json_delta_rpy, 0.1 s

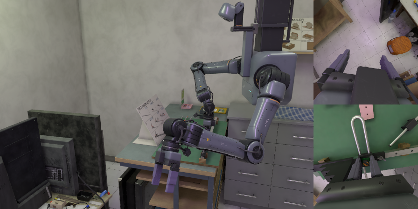R 273 -177 89, 1 -1 -100, -26 -97 0, 26. L 524 622 243, 21 42 -88, 53 -81 -26, 94. Base. Camera 473 1399 769, 8 -96 -28, -100 -8 -2

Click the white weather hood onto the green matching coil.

{"right": {"position": {"x": 9.9, "y": -0.1, "z": 4.6}, "rotation": {"roll": 0.2, "pitch": 0.1, "yaw": -3.4}, "grip": 0.34}}
